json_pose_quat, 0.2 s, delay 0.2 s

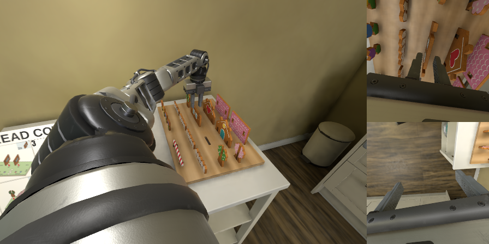R 401 46 347, 0 0 -100, 0 100 0, 110. L 412 629 105, 0 0 -100, 98 -17 0, 24. Base. Head 64 39. Camera 77 77 519, 34 70 -63, 90 -44 0
{"right": {"position": [0.401, 0.046, 0.347], "rotation": [0.000, 0.000, 1.000, 0.000], "gripper": 0.110}, "left": {"position": [0.412, 0.629, 0.105], "rotation": [0.003, 0.766, 0.643, 0.000], "gripper": 0.024}, "base": [0.000, 0.000, 0.000], "head": [1.118, 0.679]}

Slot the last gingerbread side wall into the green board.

{"left": {"position": [0.413, 0.629, 0.085]}}
